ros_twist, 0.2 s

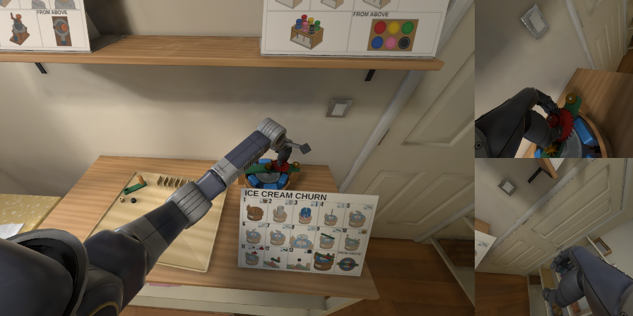R 352 -401 1278, 26 -33 -91, 89 -29 36, 41, tips 15 19 125, 21 75 126, 4 74 125, -12 74 122, -27 77 110. L 677 -4 1064, 2 -3 -100, -95 30 -2, 19, tips 14 -28 124, 24 -60 125, 6 -63 125, -10 -43 56, -22 -42 51. Base. Camera 113 20 1597, 69 20 -69, 28 -96 0

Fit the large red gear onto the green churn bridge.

right_twist: {linear: {x: 0.000, y: 0.000, z: 0.000}, angular: {x: 0.00, y: 0.00, z: 0.00}}
right_gripper: {position: 0.041}
right_thumb: {thumb_x: 0.000, thumb_y: 0.000, thumb_z: 0.000}
right_index: {index_x: 0.000, index_y: 0.000, index_z: 0.000}
right_middle: {middle_x: 0.000, middle_y: 0.000, middle_z: 0.000}
right_ring: {ring_x: 0.000, ring_y: 0.000, ring_z: 0.000}
right_little: {little_x: 0.000, little_y: 0.000, little_z: 0.000}
left_twist: {linear: {x: 0.001, y: -0.004, z: -0.024}, angular: {x: 0.00, y: 0.00, z: 0.08}}
left_gripper: {position: 0.004}
left_thumb: {thumb_x: -0.003, thumb_y: 0.040, thumb_z: 0.011}
left_index: {index_x: 0.003, index_y: -0.017, index_z: 0.006}
left_middle: {middle_x: -0.002, middle_y: -0.021, middle_z: 0.006}
left_ring: {ring_x: 0.000, ring_y: 0.000, ring_z: 0.000}
left_little: {little_x: 0.000, little_y: 0.000, little_z: 0.000}
cmd_vel: {linear: {x: 0.000, y: 0.000}, angular: {z: 0.00}}
